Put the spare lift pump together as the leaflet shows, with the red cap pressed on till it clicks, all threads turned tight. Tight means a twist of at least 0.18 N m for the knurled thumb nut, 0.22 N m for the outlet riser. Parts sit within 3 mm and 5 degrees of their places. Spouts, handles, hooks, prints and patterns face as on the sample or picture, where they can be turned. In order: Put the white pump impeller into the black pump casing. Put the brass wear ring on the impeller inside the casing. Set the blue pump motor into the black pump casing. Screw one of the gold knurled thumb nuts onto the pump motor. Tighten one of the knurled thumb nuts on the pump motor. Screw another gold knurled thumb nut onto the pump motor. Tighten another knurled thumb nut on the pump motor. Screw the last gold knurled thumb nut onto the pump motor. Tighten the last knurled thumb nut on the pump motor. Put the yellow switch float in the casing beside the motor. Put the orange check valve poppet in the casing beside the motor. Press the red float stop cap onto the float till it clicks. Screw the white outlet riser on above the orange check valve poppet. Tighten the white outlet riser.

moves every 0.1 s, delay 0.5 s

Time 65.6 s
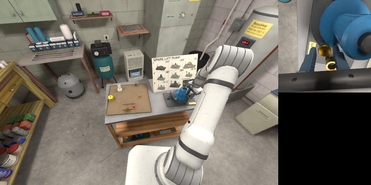C547 R610664385497600501453498588034e577544323

R500499500499552501500
R500499500499555501500
R500499500499555500500
R500499500499555501500
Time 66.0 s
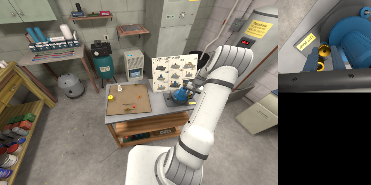C547 R610664385498600501416498553025e577544323

R499499500499555501500
R500499500499556501500
R500500500499556501500
R500500500499556501500
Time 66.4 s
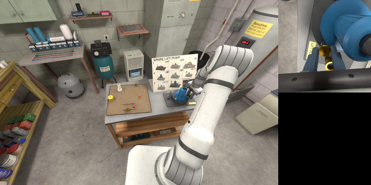C547 R610664385498600501479499598025e577544323

R500500500499556500500
R500500500498556500500
R500500500499555501500
R500500500499552501500
